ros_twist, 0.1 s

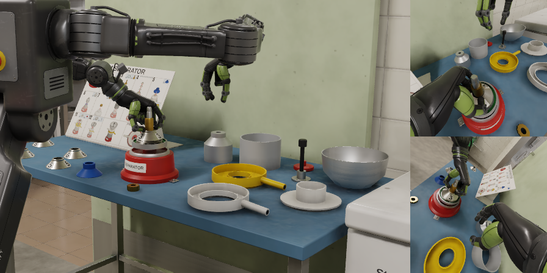R 497 -380 238, -1 0 -100, 50 87 0, 38, tips 15 20 124, 24 74 125, 6 73 125, -10 40 66, -21 39 59. L 449 -196 132, -29 -37 -88, -79 61 0, 18, tips 17 -23 107, 17 -68 108, 6 -45 62, -10 -43 56, -22 -42 50. Base. Camera -1216 -840 524, 94 27 -22, 28 -96 1

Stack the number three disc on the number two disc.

right_twist: {linear: {x: 0.000, y: 0.000, z: 0.000}, angular: {x: 0.00, y: 0.00, z: 0.00}}
right_gripper: {position: 0.038}
right_thumb: {thumb_x: 0.000, thumb_y: 0.000, thumb_z: 0.000}
right_index: {index_x: 0.000, index_y: 0.000, index_z: 0.000}
right_middle: {middle_x: 0.000, middle_y: 0.000, middle_z: 0.000}
right_ring: {ring_x: 0.000, ring_y: 0.000, ring_z: 0.000}
right_little: {little_x: 0.000, little_y: 0.000, little_z: 0.000}
left_twist: {linear: {x: 0.000, y: 0.000, z: 0.000}, angular: {x: 0.00, y: 0.00, z: 0.00}}
left_gripper: {position: 0.003}
left_thumb: {thumb_x: -0.007, thumb_y: 0.036, thumb_z: 0.014}
left_index: {index_x: -0.004, index_y: -0.049, index_z: 0.021}
left_middle: {middle_x: 0.000, middle_y: 0.000, middle_z: 0.000}
left_ring: {ring_x: 0.000, ring_y: 0.000, ring_z: 0.000}
left_little: {little_x: 0.000, little_y: 0.000, little_z: 0.000}
cmd_vel: {linear: {x: 0.000, y: 0.000}, angular: {z: 0.00}}
